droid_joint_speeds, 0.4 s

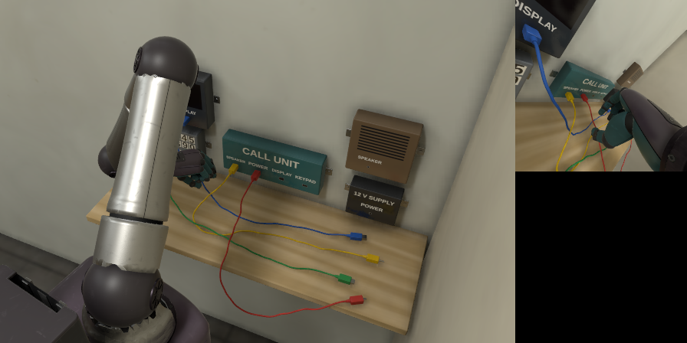R joints -20 50 33 112 83 -85 -28, 486 181 156, 35 -28 -89, 72 -53 45, 16, tips 14 25 124, 15 69 125, 6 43 74, -10 40 66, -21 39 60. Torso joints 792. Base. Camera -195 -396 990, 63 39 -67, 53 -85 1

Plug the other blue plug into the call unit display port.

[0.47, -0.13, -0.39, 0.27, -0.75, 0.54, -0.70, 0.83, 0.000, 0.000, 0.000, 0.000, 0.000, 0.000, 0.000, 0.000, 0.000, 0.000, 0.000, 0.000, 0.000, 0.000, 0.000, 0.001, 0.000, 0.000, 0.000]
